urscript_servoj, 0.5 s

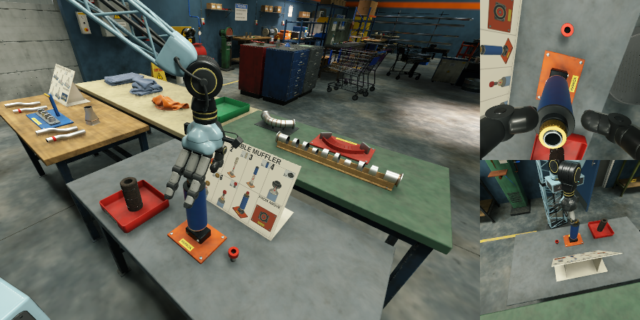R joints -32 39 -65 119 46 53 126, 580 -171 309, 0 1 -100, -100 9 0, 44, tips 0 -35 158, 30 122 159, 0 33 160, -30 122 159. Torso joints 586. Base. Camera 136 -439 702, 79 30 -54, 38 -92 4
servoj([-0.5601, 0.6760, -1.1365, 2.0800, 0.8050, 0.9215, 2.1951])
rq_move(181)
set_thumb([0.000, -0.035, 0.158])
set_index([0.030, 0.122, 0.159])
set_middle([0.000, 0.033, 0.160])
set_ring([-0.030, 0.122, 0.159])
set_torso([0.586])
set_base([0.000, 0.000, 0.0000])

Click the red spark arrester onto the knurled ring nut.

servoj([-0.3037, 0.7953, -0.9401, 2.0937, 0.9789, 0.7784, 1.9686])
set_index([0.030, 0.124, 0.157])
set_ring([-0.030, 0.124, 0.157])
set_base([0.000, 0.000, 0.0001])
